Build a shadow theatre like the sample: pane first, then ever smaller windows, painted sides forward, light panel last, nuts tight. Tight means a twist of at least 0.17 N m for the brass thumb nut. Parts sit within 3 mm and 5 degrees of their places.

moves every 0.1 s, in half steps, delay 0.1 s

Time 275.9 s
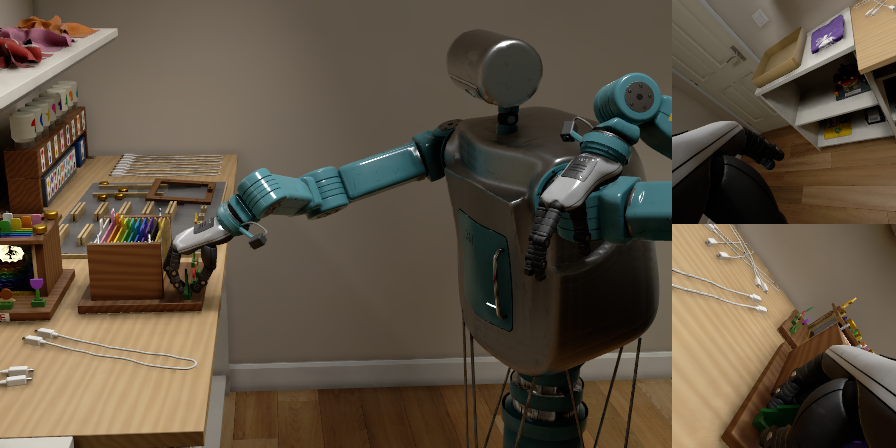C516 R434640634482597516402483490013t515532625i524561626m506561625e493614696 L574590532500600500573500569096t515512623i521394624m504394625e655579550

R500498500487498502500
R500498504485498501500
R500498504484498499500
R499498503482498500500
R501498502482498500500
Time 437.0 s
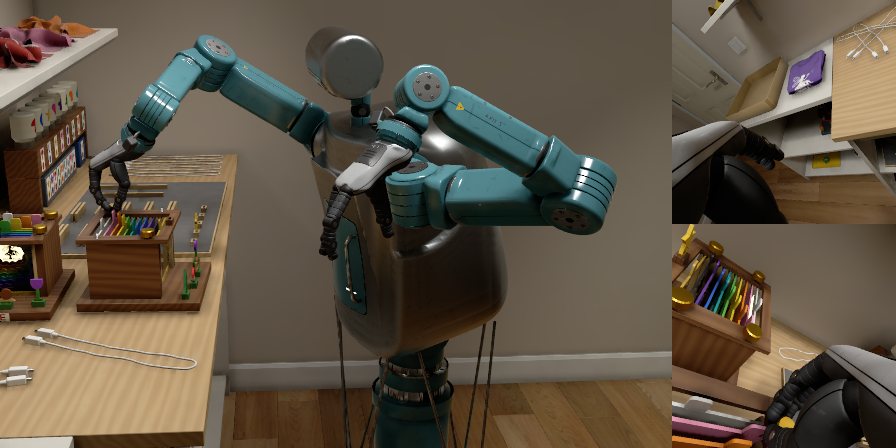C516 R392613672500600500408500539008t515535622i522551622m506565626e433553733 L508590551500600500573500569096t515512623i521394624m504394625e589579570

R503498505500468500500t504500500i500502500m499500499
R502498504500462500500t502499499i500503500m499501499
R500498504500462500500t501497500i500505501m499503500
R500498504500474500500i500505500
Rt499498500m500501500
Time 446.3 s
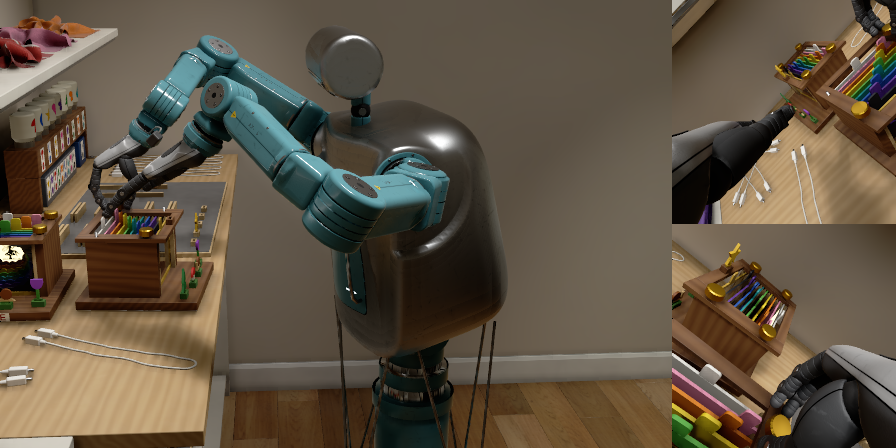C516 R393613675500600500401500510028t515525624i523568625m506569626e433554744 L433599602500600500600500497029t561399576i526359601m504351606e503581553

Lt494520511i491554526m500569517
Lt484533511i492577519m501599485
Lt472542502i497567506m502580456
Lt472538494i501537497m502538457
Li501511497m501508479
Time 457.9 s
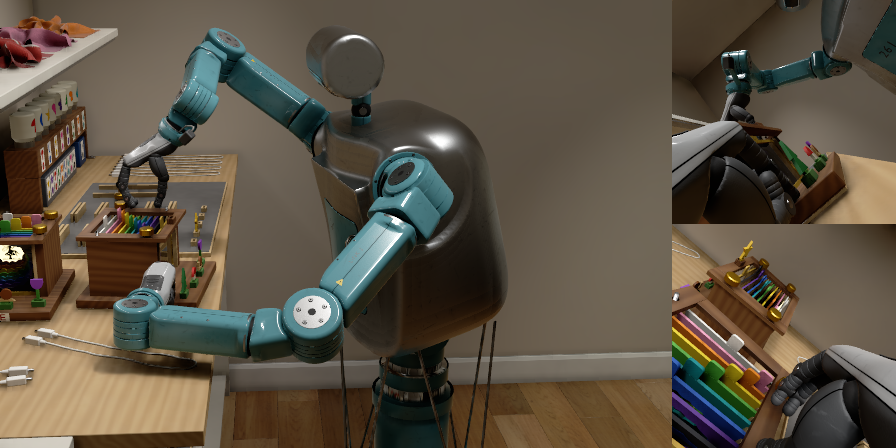C516 R406613679499600500400499499032t515523624i524570625m506570625e436551751 L426645630500564577500577436000t521456581i517450625m506456575e492633572

R499502498499416498500t502524493i499488497m500490497e501538576
R498502501499406498500t502520494i499490498m500491498
R498502501500412500500t501508498i499495499m500495499
R497500499498444501500t501509497i499493499m500493498
R499500498500482500500t501511496i499492498m500492498
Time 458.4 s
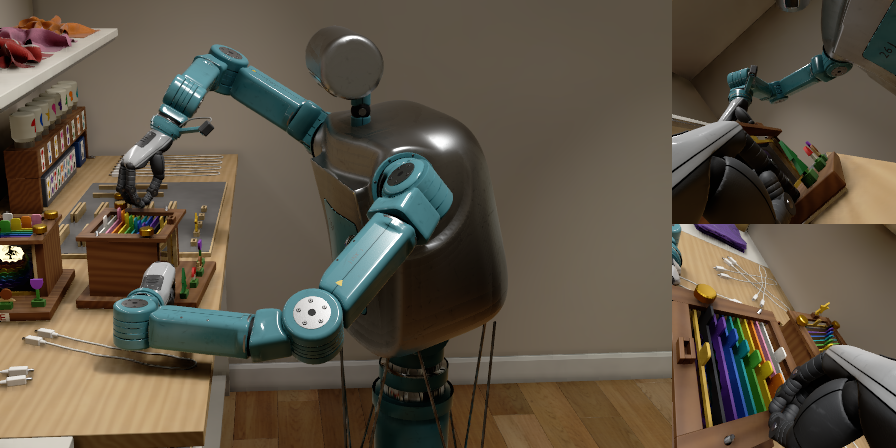C516 R406613679500600500425500434000t517546618i522558623m506558622e436562767 L426645630500564577500577436000t521456581i517450625m506456575e492633572

R501502497500510500500t498488506i501504503m500502504e503488492 Li500499500
R501504497500530500500i501502503m500504505
R500504500500552500500t499489505i501504502m500505503
R499502498502570499500t499494502i501499500m500501500
R498500496500578500500e498460431
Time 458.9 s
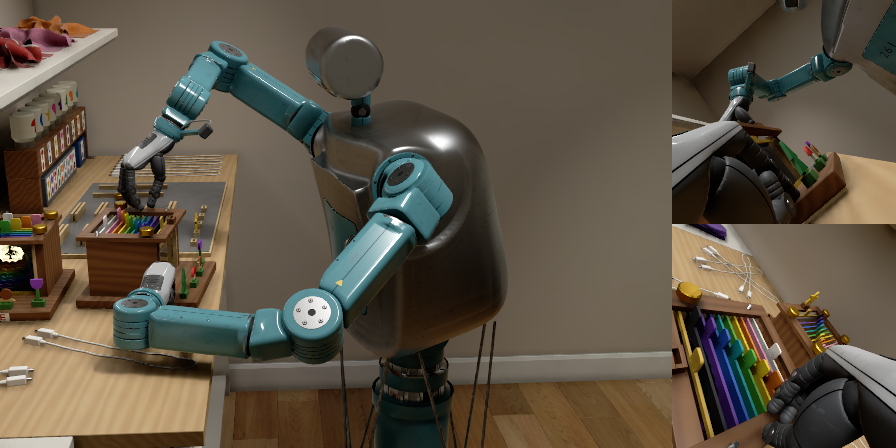C516 R406614678500600500407500463009t515536624i524560625m506560625e436557760 L426645630500564577500577436000t521456581i517450625m506456575e492633572

R498500496500580500500i500499500
R499500498500574500500
R499500498500568500500m500500501e505474430 Li499499500
R499500498500564500500
R497500499501558502500t500497500i500503500m500503500
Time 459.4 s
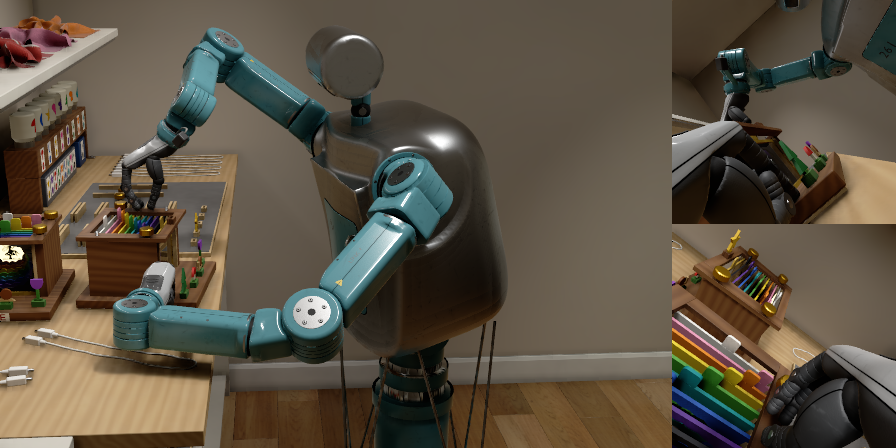C516 R406614678500600500406500534010t515534624i524559625m506560626e436549742 L426645630500564577500577436000t521456581i517450625m506456575e492633572

R497502499500528500500t500491500i500509500m500509500
R500500500500496500500
R501498502500476500500
R501498502500466500500
R500498504500462500500
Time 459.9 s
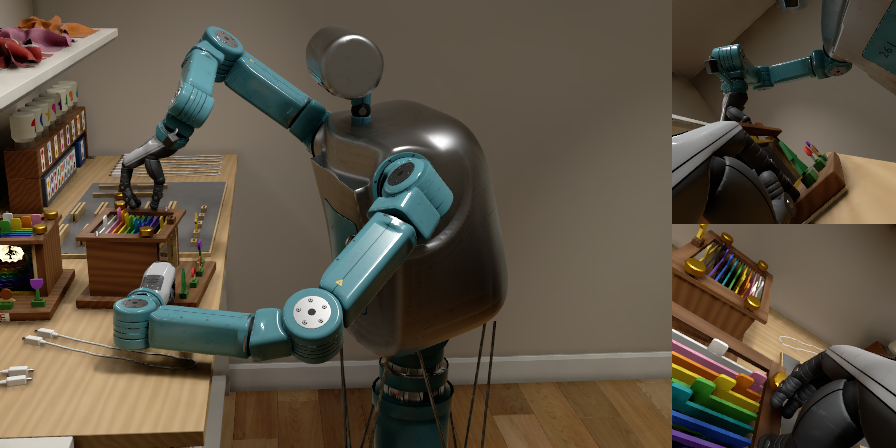C516 R406613678500600500404500527027t515526624i524568625m506568625e435550743 L426645630500563577500577437000t521456581i517449625m506456575e492633572

R500498504500464500500
R501498502500478500500e504500521
hold
hold
hold
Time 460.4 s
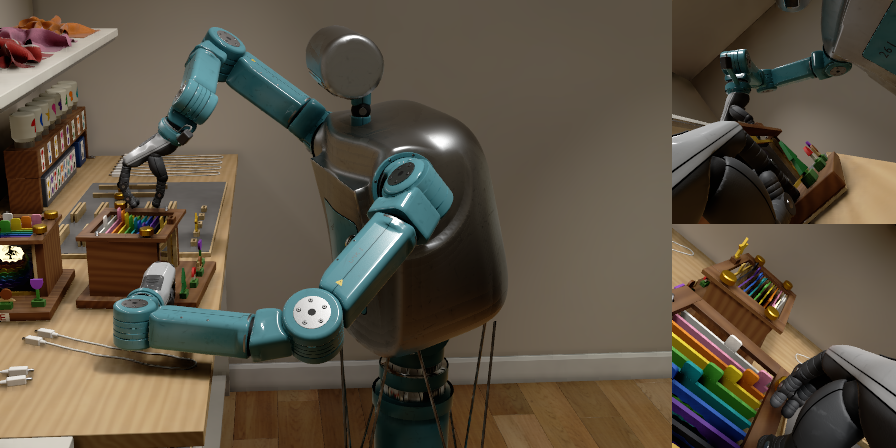C516 R406613678500600500401500510028t515526624i524568625m506568625e436550748 L426645630500564577500577436000t521456581i517449625m506456575e492633572

R498484501
R497466504t500497500i500503500m500502500
R490460525500498500500t500496500i500504500m500504500
R479466551500496500500
R470488578500494500500
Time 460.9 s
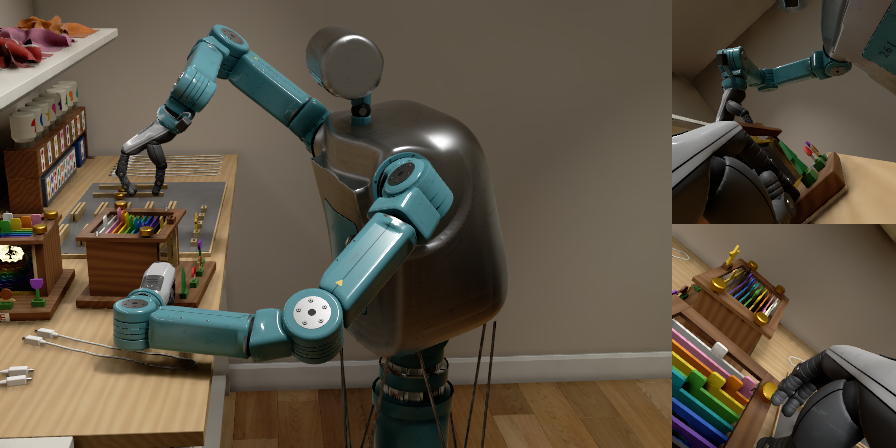C516 R404606684500600500400500509034t515522624i524572625m506572626e438550755 L426645630500563577500577437000t521456581i517449625m506456575e492633572

R465510594500494500500e517532595
R462522601500494500500e521542597
R462526601500492500500e521560597
R462528601502490499500e521576593
R462530601502490499500e530572584
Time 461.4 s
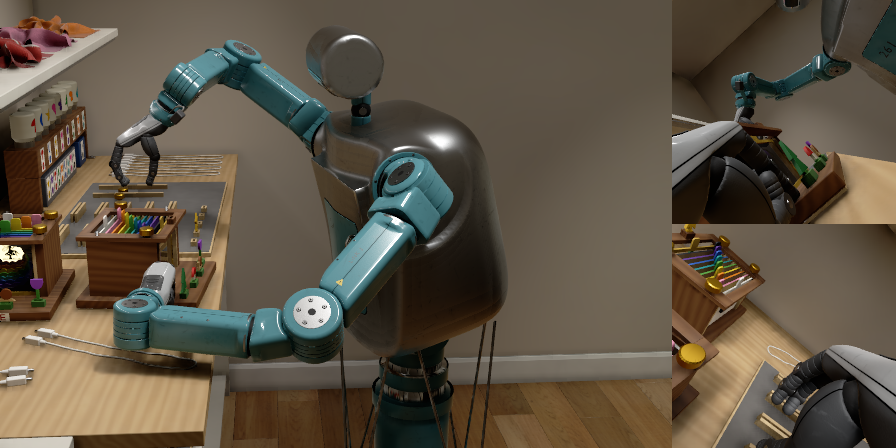C516 R395611710500600500400500502035t515522624i524572625m506572626e444564780 L426645630499564577500577436000t521456581i517449625m506456575e492633572

R462528601500492500500
R464528600500492500500
R462528601500490500500
R462528601501490502500
R462528601503490501500
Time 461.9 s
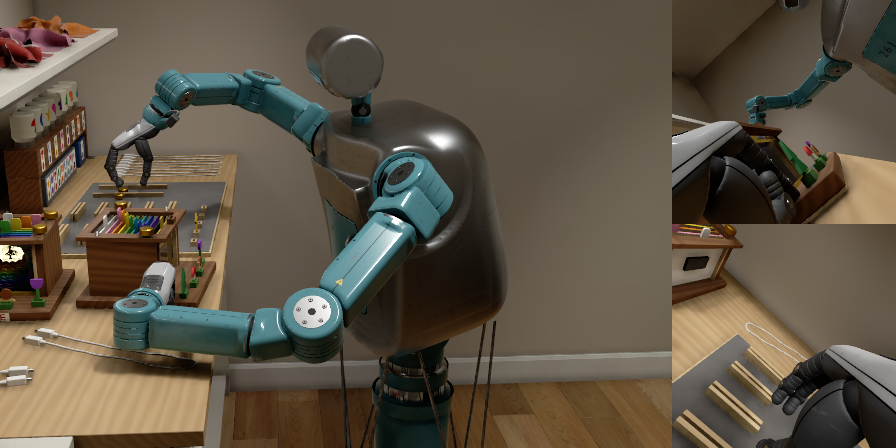C516 R386618738500600499400500493035t515522624i524572625m506572626e455581797 L426645630499564577500577436000t521456581i517449625m506456575e492633572

R463528598502490499500
R463528598500488500500
R462528601501488502500
R462528601501490502500
R463530598500492500500
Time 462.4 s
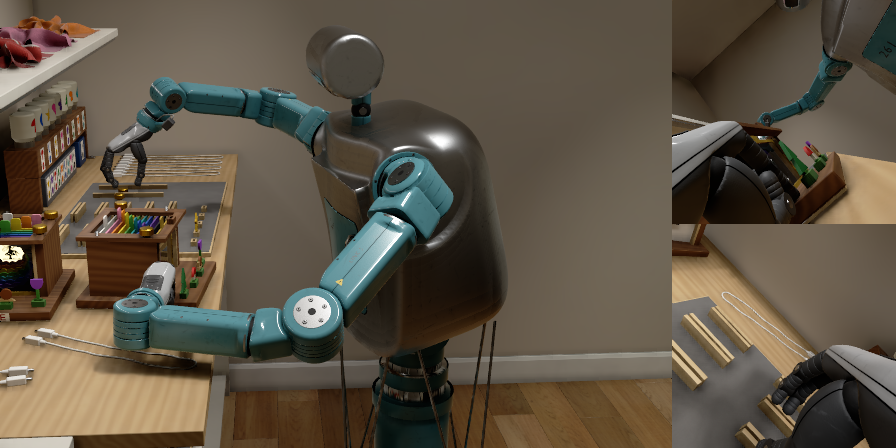C516 R376626765500600500401500483035t515522624i524572625m506572626e464590803 L426645630499564577500577436000t521456581i517449625m506456575e492633572

R464530600500492500500
R462528601503490501500
R462526601503490501500
R463526598501492502500
R463526595
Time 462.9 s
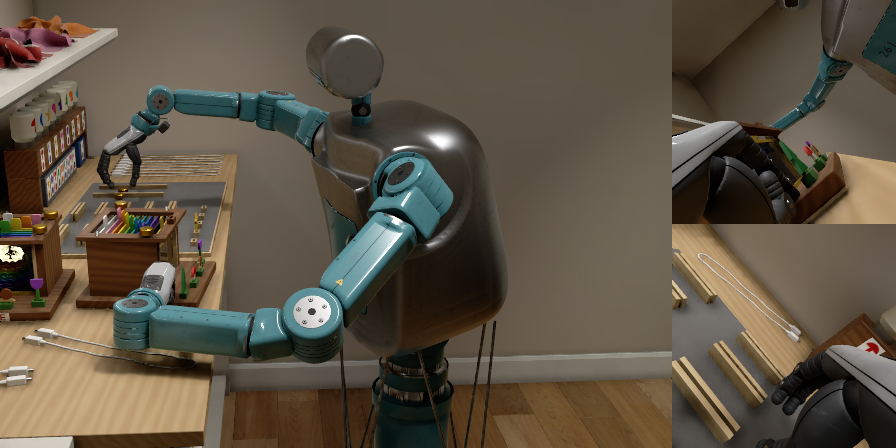C516 R366634794500600499403500475035t515522624i524572625m506572626e461590802 L426645630499564577500577436000t521456581i517449625m506456575e492633572

R467524584502496499500
R476518562
R483512542e471492479
R491506522501500502500e490490489
Re498494496
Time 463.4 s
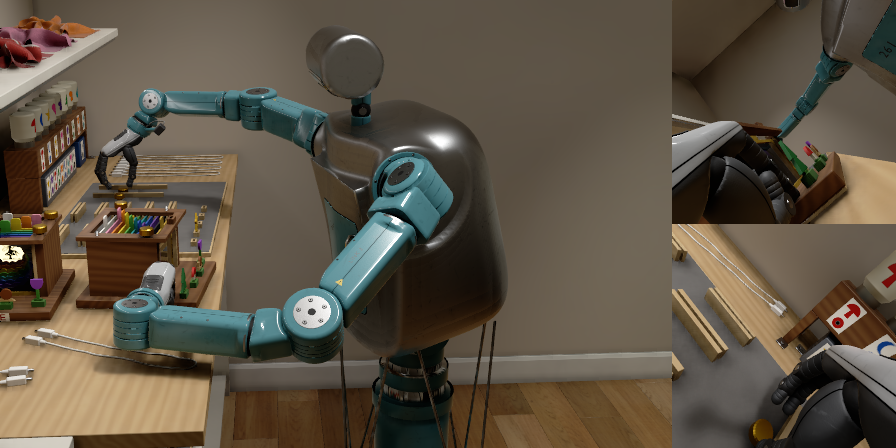C516 R362637807500600500404500473035t515522624i524572625m506572626e453587796 L426645630500564577500577436000t521456581i517449625m506456575e492633572

hold
hold
R502518499
R503532501
R503536501
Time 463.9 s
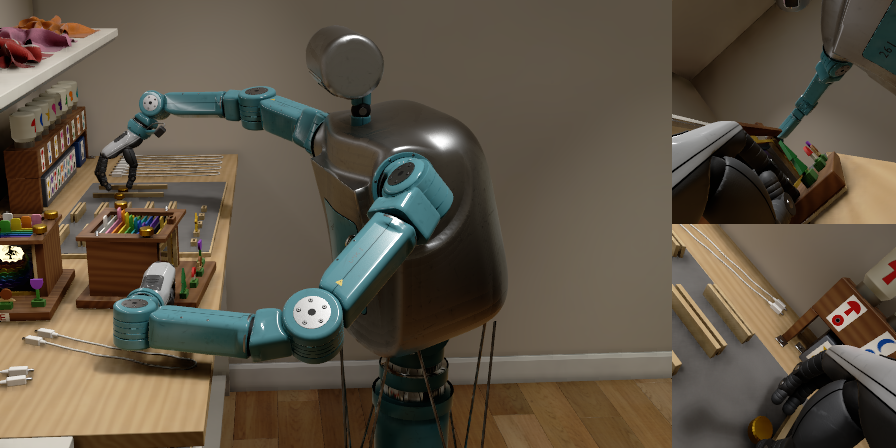C516 R362641807500600500404500473035t515522624i524572625m506572626e453588796 L426645630500564577500577436000t521456581i517449625m506456575e492633572

R500530500
R500518500
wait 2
Rt500503500i500497500m500497500
Rt500506500i500495500m500495500
Ri500495500m500495500
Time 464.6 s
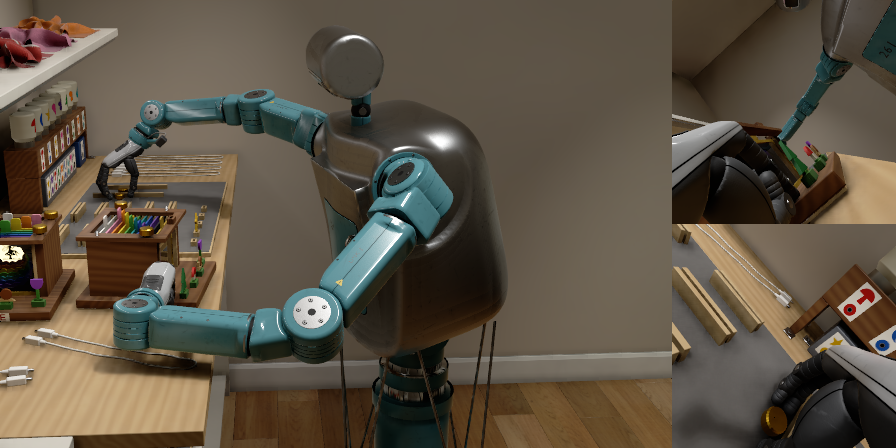C516 R362645807500600500404500473033t515523624i524571625m506571626e453590796 L426645630500564577500577436000t521456581i517449625m506456575e492633572

Rt500504500i500495500m500494500
Rt500504500i500495500m500494500
Ri500495500m500494500
Rt500504500i500495500m500494500
Rt500502499i500499499m500498499
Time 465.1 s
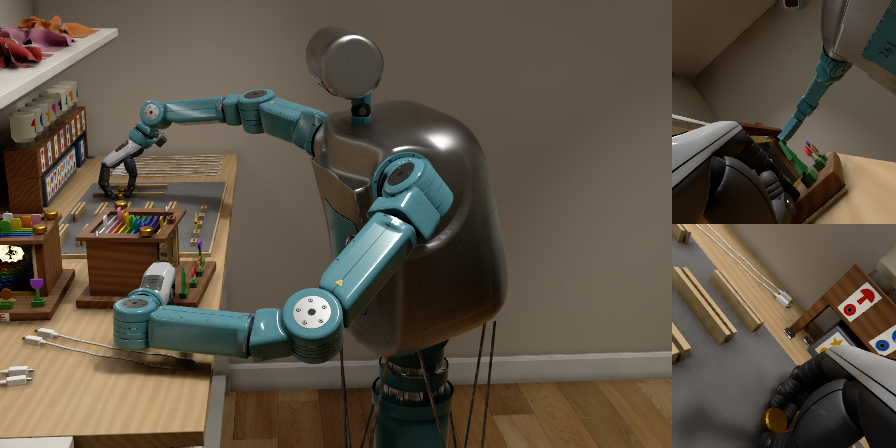C516 R362645807500600500404500473020t515529624i524564626m506563626e453590796 L426645630500564577500577436000t521456581i517449625m506456575e492633572

Rt501508498i499497499m500497498 Li500500499
Rt502514496i499494498m500495497 Li500500499
R500498500t502516495i499493498m500494497 Li500500499
R500482500i499492497m500493497 Li500499499
R499464498t501514496
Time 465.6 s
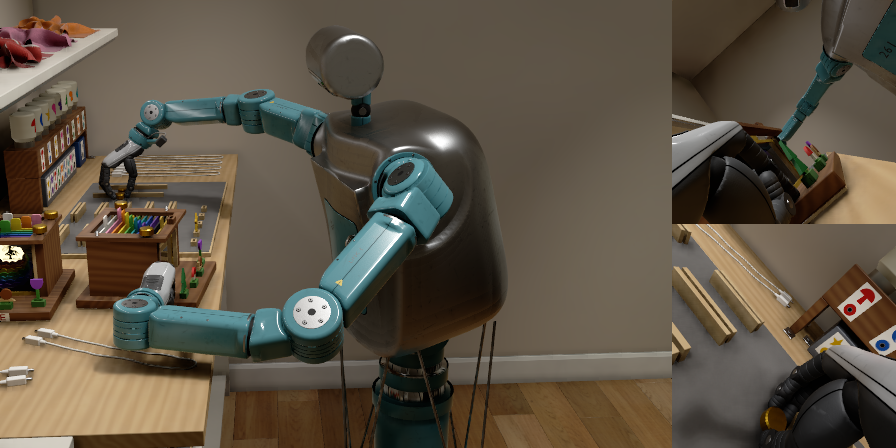C516 R363644807500600500404500473016t515531624i524563625m506562625e453589796 L426645630500564577500577437000t521456581i517449625m506456575e492633572

R499460498
R500466500
R500480500
hold
hold
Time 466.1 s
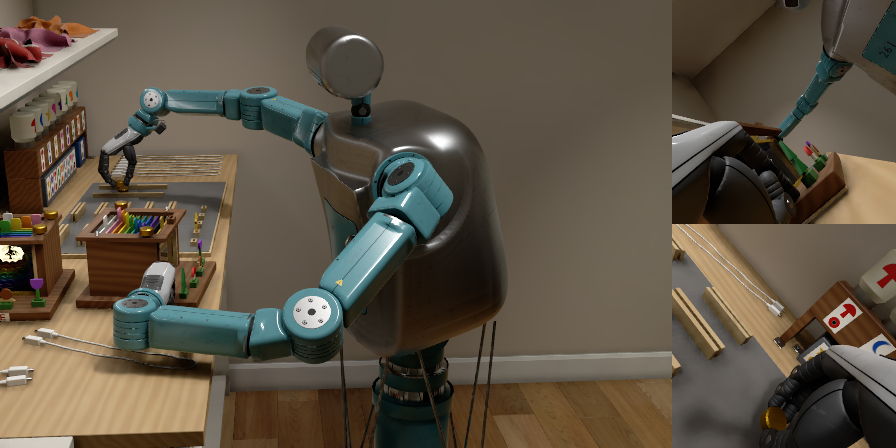C516 R362636807500600500404500473016t515531624i524563625m507561625e453587797 L426645630500564577500577436000t521456581i517449625m506456575e492633572

R500500500
R501498497
R509494478
R521488453500496500500
R533480429500484500500
R541476409500474500500
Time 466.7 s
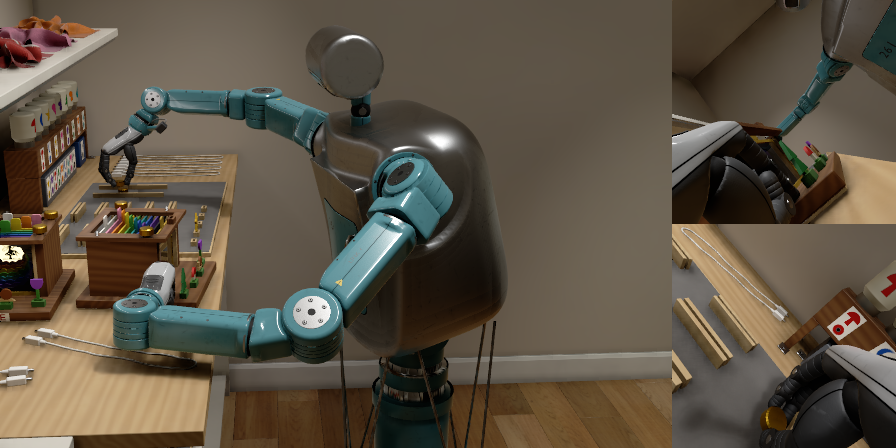C516 R366634798500600500405500468016t515531624i524563625m507561625e459589800 L426645630500564577500577436000t521456581i517449625m506456575e492633572

R542474402500466500500
R541474405499462498500
R541478409499460498500
R539478415499460498500
R538480420499460498500
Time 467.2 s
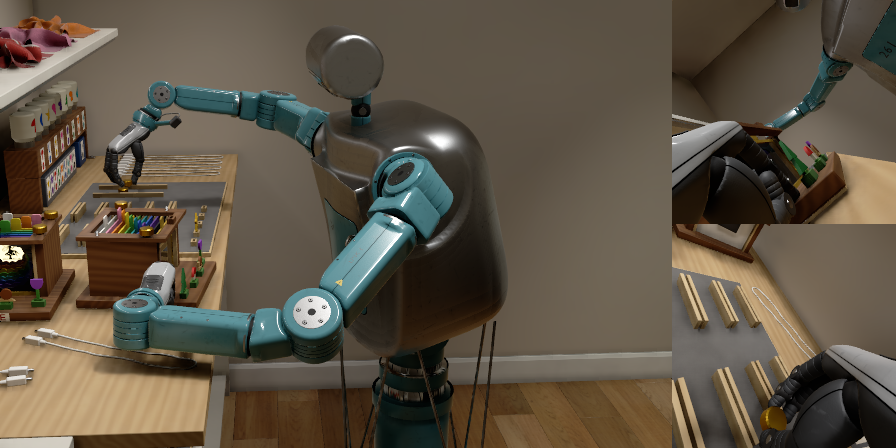C516 R377627773500600501421500439016t515531624i524563625m507561625e463590803 L426645630500563577500577437000t521456581i517449625m506456575e492633572

R534480422497462499500
R533482425497462499500
R532480427499460498500
R531480428500460500500e483478489 Le502500499
R531482428500462500500
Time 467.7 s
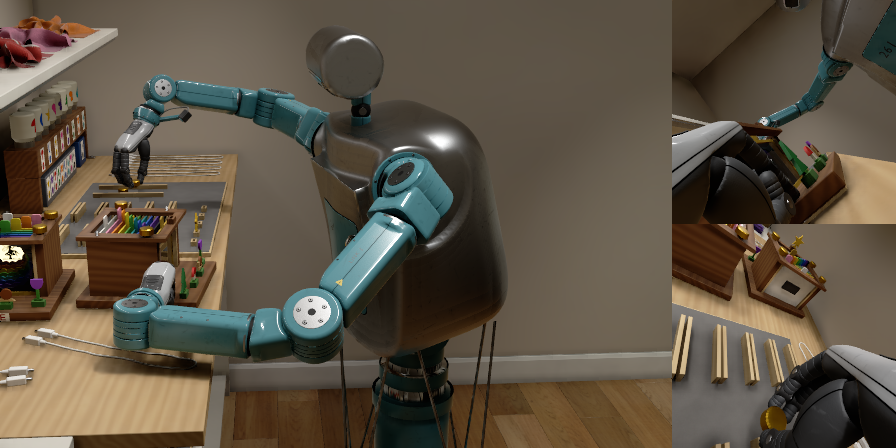C516 R385622753500600500448500415016t515531624i524563625m507561625e460587801 L426645630500563577500577437000t521456581i517449625m506456575e492633572

R531480430500462500500
R531484430499462498500
R531482430499462498500
R531482430499462498500
R531480428498460501500
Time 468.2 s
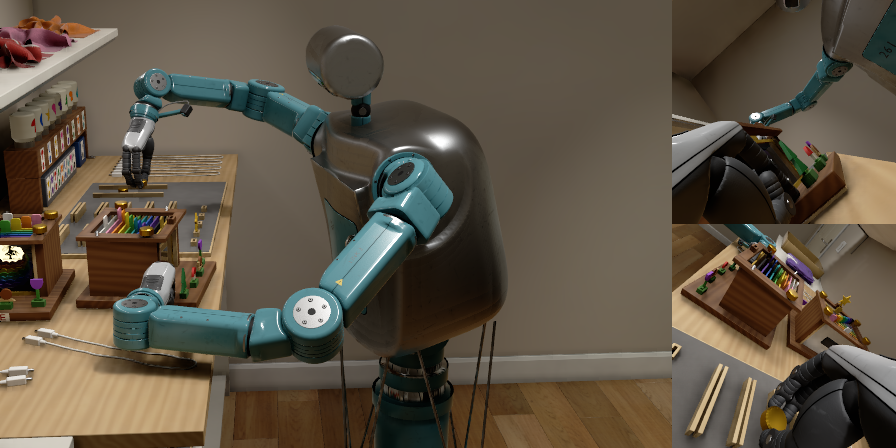C516 R394617734500600500481500402016t515531624i524563625m507561625e453582796 L426645630500564577500577436000t521456581i517449625m506456575e492633572

R531482428500460500500e471474470
R531482428500462500500e468470465
R532480427499462498500e469470462
R533480425499462498500
R534480422500462500500
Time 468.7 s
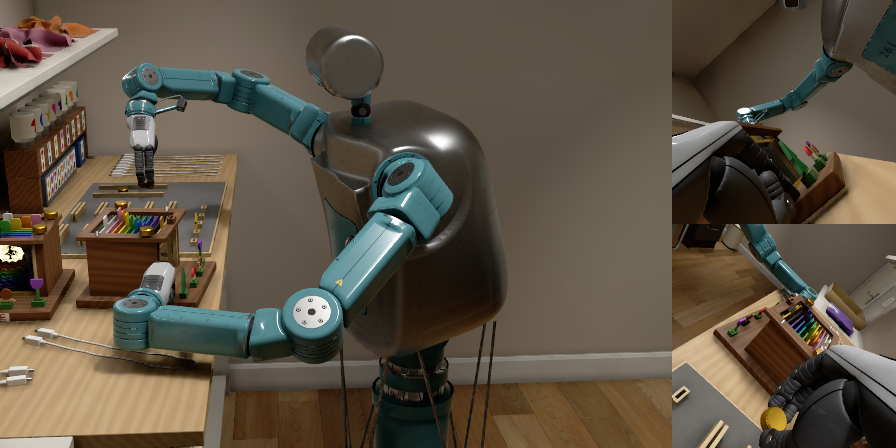C516 R401612716500600500514500401016t515531624i524563625m507561625e444574786 L426645630500564577500577436000t521456581i517449625m506456575e492633572

R537480418500462500500
R539478415499462498500e463474436
R539478410499462498500e465468428
R540482407500462500500
R539492410498466501500
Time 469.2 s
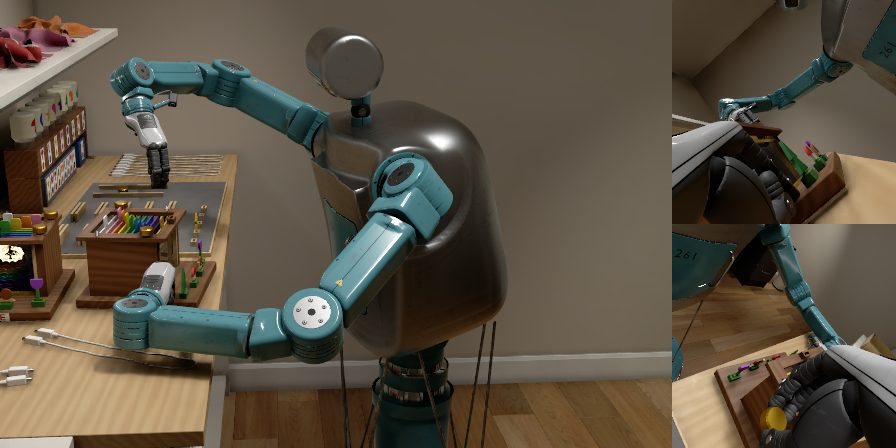C516 R412606690500600501551501414016t515531624i524563625m507561625e434567768 L426645630500564577500577436000t521456581i517449625m506456575e492633572

R535506419497472499500
R523520448499484498500e484498456
R510528477
R503520496
hold
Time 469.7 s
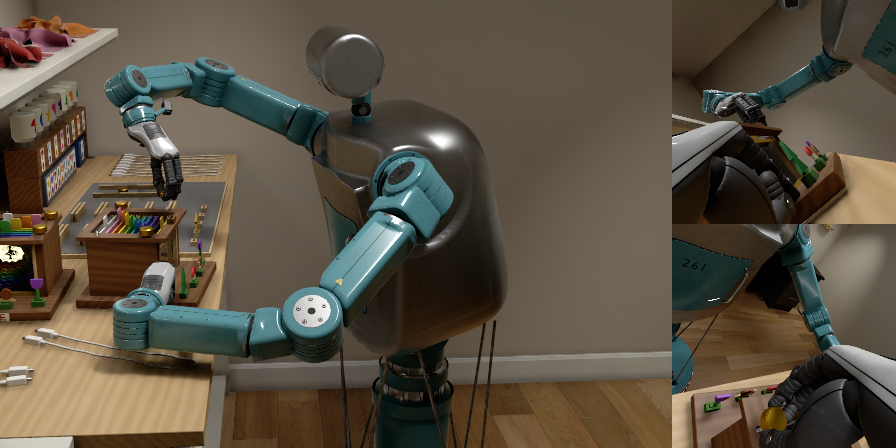C516 R417610678500600500562500421016t515531624i524563625m507561625e430567758 L426645630499564577500577436000t521456581i517449625m506456575e492632572

hold
hold
R497506499
R496512497
R498514496
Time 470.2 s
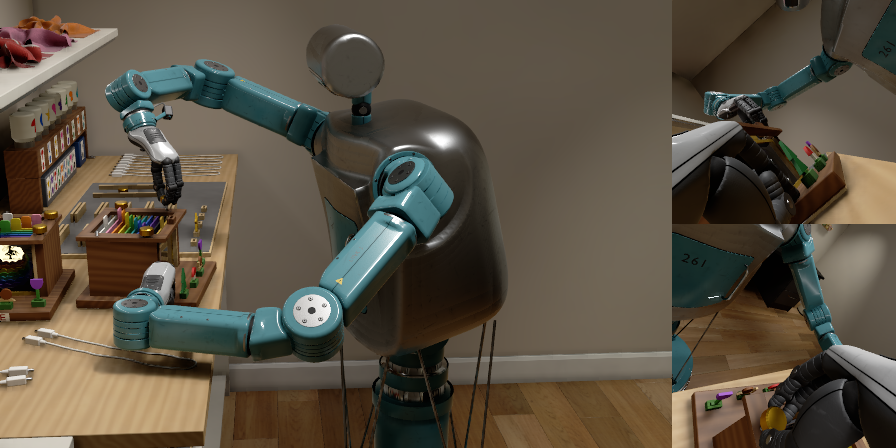C516 R416612678500600500562500421016t515531624i524563625m507561625e429568758 L426645630500564577500577436000t521456581i517449625m506456575e492632572

R499512498
hold
hold
hold
R500500500500512500500t500513496i499493498m499495498
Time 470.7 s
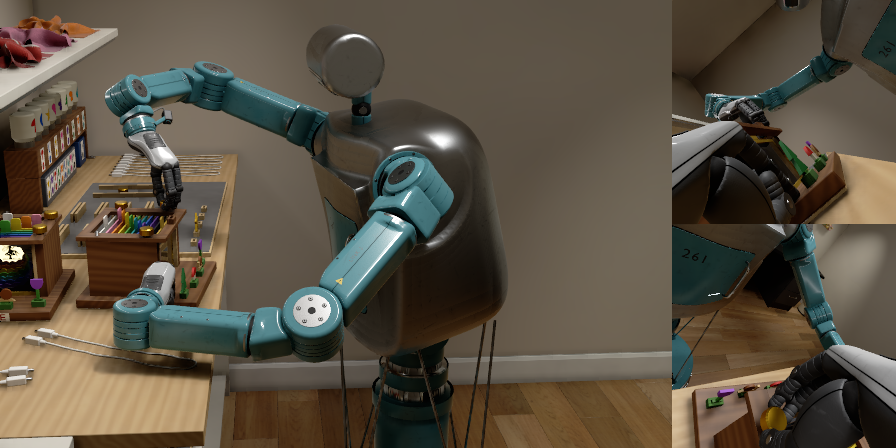C516 R416613678500600500562500421016t515531624i524563625m507561625e429569758 L426645630500564577500577436000t521456581i517449625m506456575e492632572

R500500500500528500500i499493499
R500500500501560502500t500512497m500495499e525480544
R500500500501590502500
R500500500500600500500t501511497i499494498m500495499e549448551
R500502500497598499500t501509498i499496499m500496499
